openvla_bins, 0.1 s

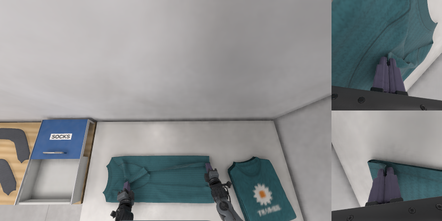R 279 365 910, -1 -35 93, 0 93 35, 4. L -243 465 863, -20 -29 93, -47 -81 -35, 4. Base. Head 0 69. Camera 1005, 0 -36 -93

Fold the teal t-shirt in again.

128 128 128 128 128 128 0 128 130 127 128 128 128 0 128 128 128 128 128
